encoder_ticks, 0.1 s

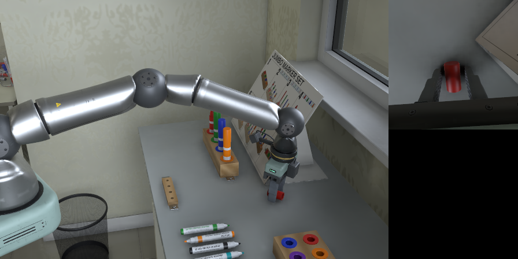R joints 14 77 -53 48 -124 -79 -161, 629 -359 13, -3 10 -99, 95 31 0, 36. Torso joints 464. Base. Camera -209 -1051 763, 56 69 -46, 77 -64 -2
2210,2925,1448,2592,641,1151,221,36,464,0,0,2048

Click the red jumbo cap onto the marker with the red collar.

2212,2926,1447,2586,639,1146,225,36,464,0,0,2048
